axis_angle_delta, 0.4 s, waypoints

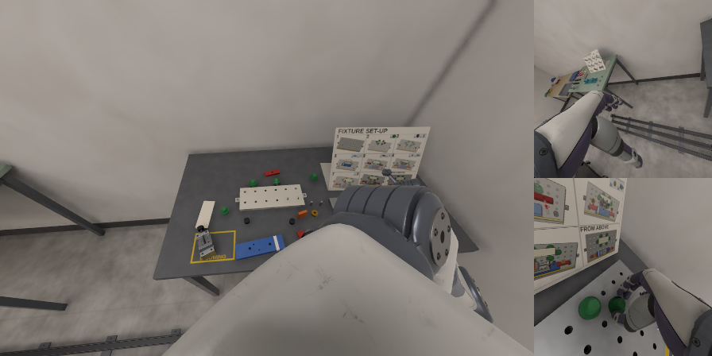R -11 -757 39, 0 -5 -100, -43 -90 4, 31, tips 15 23 124, 24 70 126, 6 70 125, -10 41 64, -22 40 58. L 332 511 484, 0 0 -100, -100 0 0, 96, tips 15 12 123, 21 -106 124, 4 -106 125, -13 -107 122, -28 -104 102. Base. Head -45 50. Camera 105 -54 722, 45 -45 -77, -71 -71 0

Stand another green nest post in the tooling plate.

right position: 0.0 0.0 1.7; gripper: 3.1; thumb: 0.0 0.0 0.0; index: 0.0 0.1 0.0; middle: 0.0 0.0 0.0; ring: 0.0 0.0 0.2; little: 0.0 0.0 0.1
base: 0.0 0.0 0.0
head: 0.1 0.0
